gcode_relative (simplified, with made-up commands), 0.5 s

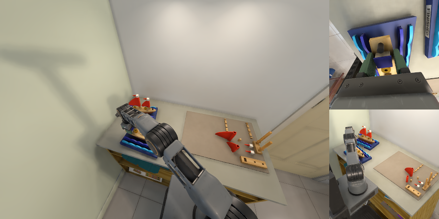R 382 537 902, 0 0 -100, 100 -7 0, 46. Base. Camera 18 189 1555, 67 19 -71, 27 -96 0

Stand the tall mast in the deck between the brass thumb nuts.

G91 G1 X6.9 Y-34.8 Z46.9 A0.0 B0.0 C-5.8 S45.7
